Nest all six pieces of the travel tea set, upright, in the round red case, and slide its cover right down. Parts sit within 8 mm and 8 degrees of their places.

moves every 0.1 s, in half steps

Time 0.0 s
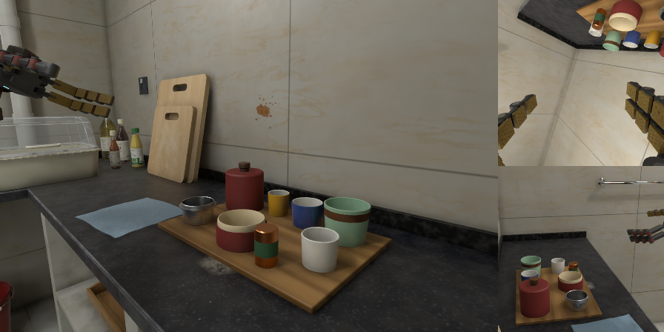C511 R431493377596523482509535593132e367389332

R499498497500500500481
R505498496501502503500
R514500497501506506500
R527502498504512512500
R543508499505518518500
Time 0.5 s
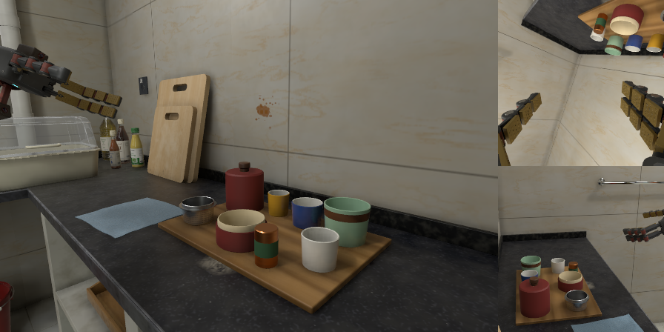C511 R435494377593528477512535593118e368388333

R555512500508522524500
R560514498509526527500
R562512499512526526500
R562512499512526526500
R562514499514526526500
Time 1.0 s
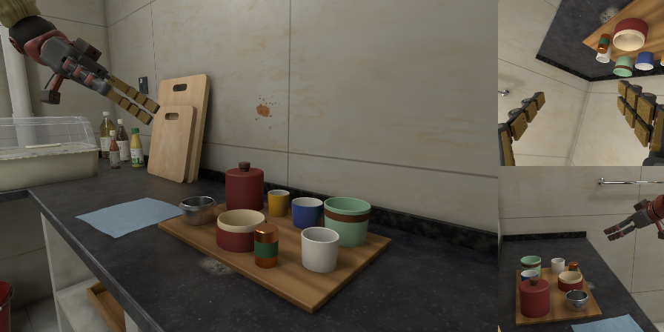C511 R450498378577550461526532591113e376386335

R562514499514528526500
R562514499517528525500
R562514499517526525500
R562514499518526524500
R559514500518526524500
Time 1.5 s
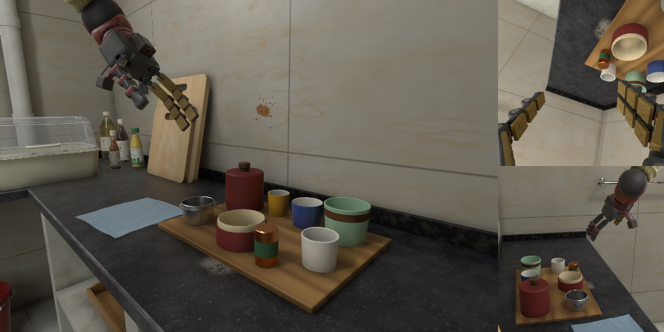C511 R464502379555569453540527587113e388386340

R561514501519526522500
R561514501520526520500
R561514501522528521500
R561516501522528521500
R561514501523526520500
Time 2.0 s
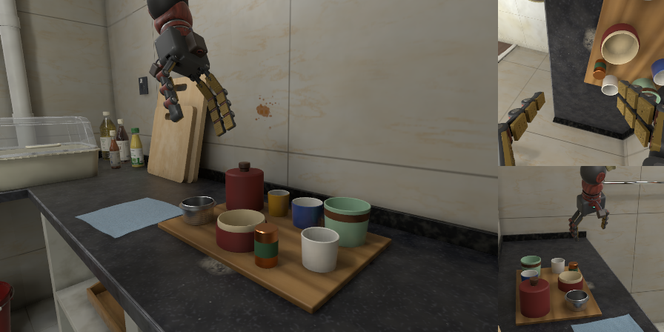C511 R481507380526587457558522579113e403389343

R561516501522526517500
R561514501524526515500
R561516501525528516500
R561516501526528515500
R560516503526528515500
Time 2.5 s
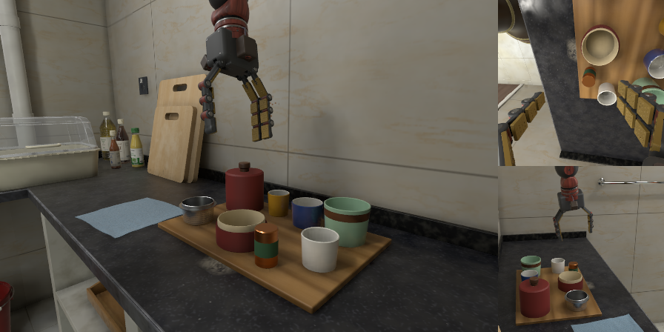C511 R497512382504596472573516567113e419395344

R560516503527526513500
R562516504528526511500
R560516503527528510500
R561516506528528508500
R559516505528528508500
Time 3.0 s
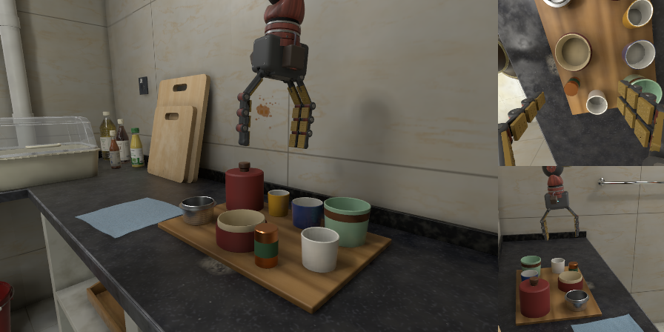C511 R511517383490599494584512552113e434402340

R559516505529528507500
R558518506530528505500
R559518507530528505500
R558518506531528503500
R558520506529528502500
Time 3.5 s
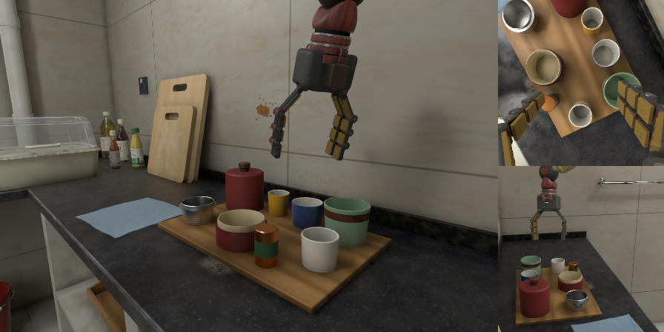C511 R529522385486596524595506530113e447412334

R558520506531528501500
R557520508531528501500
R557520508532528499500
R557522508530528498500
R553526506528526497500
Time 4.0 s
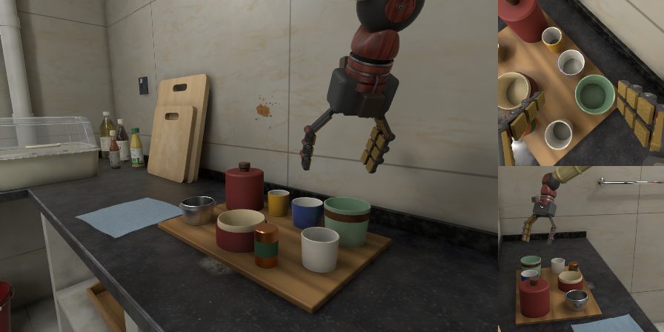C511 R545528387494587550600502508113e455421327

R548528507527524496500
R537528505521518497500
R526526505511510498500
R512518503
R502508501
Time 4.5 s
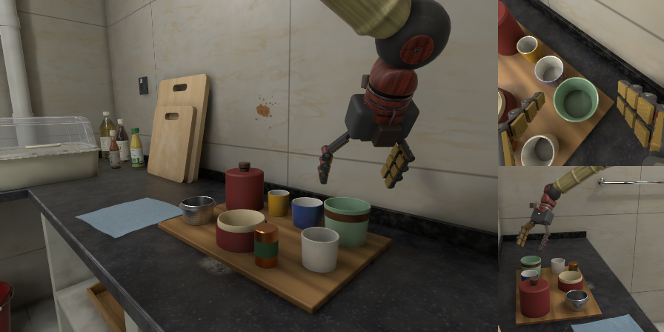C511 R553535388501580560600500498113e460430324

hold
hold
hold
hold
hold
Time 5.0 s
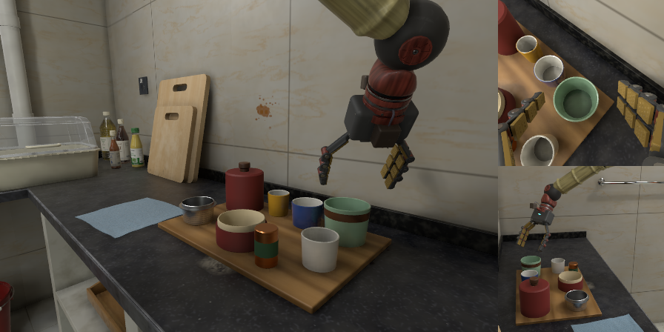C511 R553535388501580560600500497113e460430324

R494494501
R494492501
hold
hold
hold
R493502503
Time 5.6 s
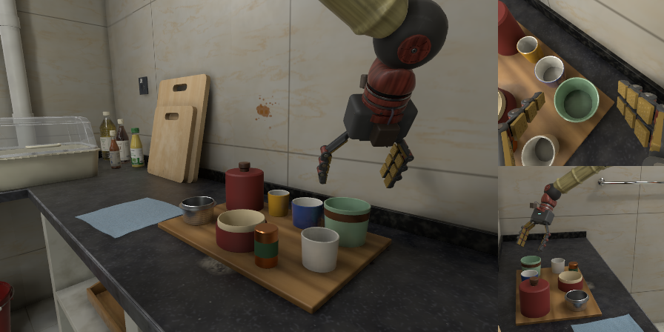C511 R552535388501580560600500497113e460430324

R488512507
R485528509
R485542512
R490550508
R492546505
